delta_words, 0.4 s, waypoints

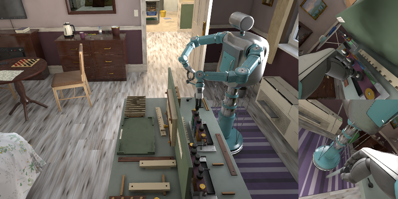R 406 953 1890, -4 100 3, 84 5 -55, 22, tips 15 27 124, 21 63 125, 4 64 126. L 334 849 1236, -2 100 -1, 3 1 100, 0, tips 15 -45 121, 21 -54 124, 4 -52 122. Base. Camera 1050, -1 54 84, 100 2 0

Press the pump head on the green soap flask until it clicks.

R left 1 near 1 tipaway 0 close 15t500505499i500498499m500497499 L right 2 down 8 away 2 tipaway 1 tipright 1t501498500i500503500m500499501 B500500500
